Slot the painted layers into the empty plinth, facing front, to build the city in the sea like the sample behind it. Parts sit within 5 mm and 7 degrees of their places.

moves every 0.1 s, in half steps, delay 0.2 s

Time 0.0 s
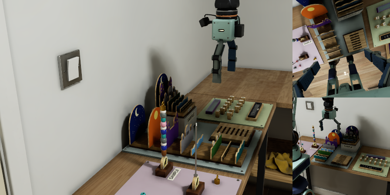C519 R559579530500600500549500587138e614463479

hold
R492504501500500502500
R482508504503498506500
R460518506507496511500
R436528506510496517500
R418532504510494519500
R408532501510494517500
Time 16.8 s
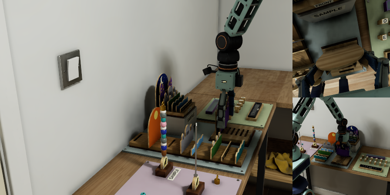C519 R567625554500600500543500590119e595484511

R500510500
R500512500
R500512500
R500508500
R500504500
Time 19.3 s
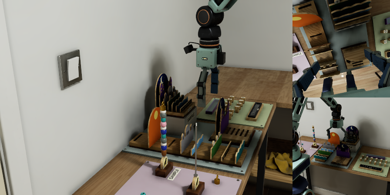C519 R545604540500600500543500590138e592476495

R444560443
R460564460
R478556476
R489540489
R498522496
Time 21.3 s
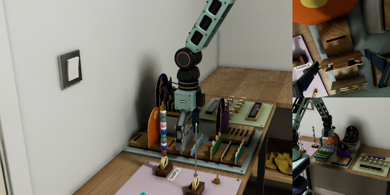C519 R530631524500600500543500590138e574491496

hold
hold
hold
hold
R500500500500500500491
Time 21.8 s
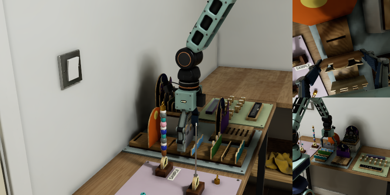C519 R530631524500600500543500590119e575490496

R500490500
R500476500
R500462500
R504454500
R518444498
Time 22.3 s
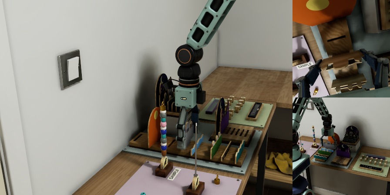C519 R530626524499600500543500590119e577488495

R536432499500498498500
R556426499
R568430500
R575438505
R580452512
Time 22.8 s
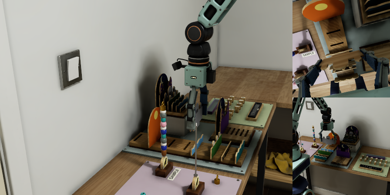C519 R542608524499600500542500591119e592474489

R581470524
R577490533
R575512547
R570528560
R563540566
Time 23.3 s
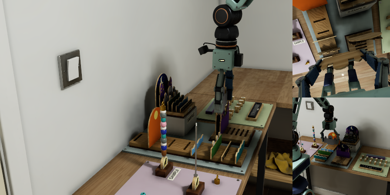C519 R561601530499600500542501591119e604468487

R552548565
R532554557
R511558549
R491560537
R478556526
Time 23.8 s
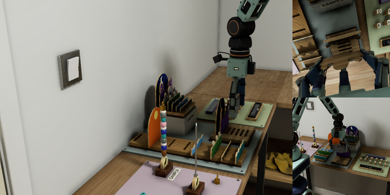C519 R574615548500600499543501590119e602476504

R479542516
R487526507
R494510503
hold
hold
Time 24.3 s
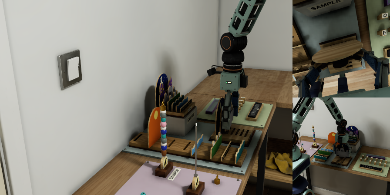C519 R570625552500600500542500591119e596483511

hold
R500502500
R500506498
R500508498
R500510498
R500510500
R500510500
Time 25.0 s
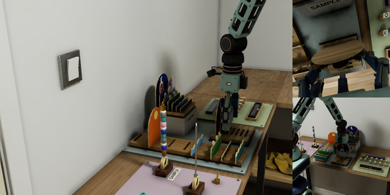C519 R570627552500600500542500591119e596484512

R500510500
R500510500
R500510500
R500510500
R500508500
